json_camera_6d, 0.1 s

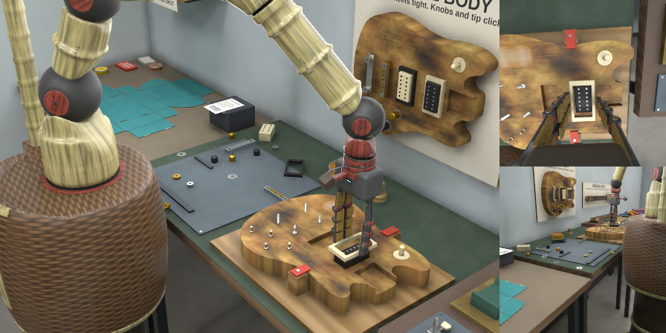R 217 152 1325, 1 87 48, 57 39 -72, 51. Base. Camera 1695, -2 -88 -47
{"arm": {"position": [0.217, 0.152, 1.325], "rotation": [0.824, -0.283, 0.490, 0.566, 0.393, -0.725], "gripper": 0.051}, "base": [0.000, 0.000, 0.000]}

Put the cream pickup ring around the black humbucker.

{"arm": {"position": [0.218, 0.155, 1.323], "rotation": [0.820, -0.285, 0.497, 0.573, 0.384, -0.724], "gripper": 0.042}, "base": [0.000, 0.000, 0.000]}
